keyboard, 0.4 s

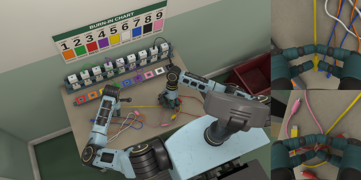R 166 1308 483, -8 86 -51, -67 33 66, 0, tips 19 -4 109, 19 6 110, -19 8 111, -19 -7 110. L -124 1279 467, 0 100 0, 4 0 -100, 0, tips 19 6 108, 19 -7 108, -19 -11 108, -19 11 108. Base. Camera 2125, -1 91 41, 100 1 0

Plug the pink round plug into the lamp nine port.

R> r1 L> d2
